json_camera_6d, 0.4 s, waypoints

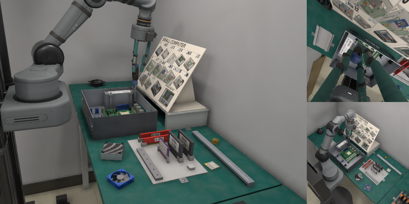R -79 -160 1201, -18 91 38, 98 12 16, 35. Base. Camera 491, 5 -93 -35
{"arm": {"position": [-0.079, -0.160, 1.201], "rotation": [-0.096, -0.397, 0.913, 0.980, 0.124, 0.157], "gripper": 0.035}, "base": [0.000, 0.000, 0.000]}

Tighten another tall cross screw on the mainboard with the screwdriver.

{"arm": {"position": [-0.081, -0.161, 1.203], "rotation": [-0.852, -0.261, 0.455, 0.504, -0.168, 0.847], "gripper": 0.000}, "base": [0.000, 0.000, 0.000]}
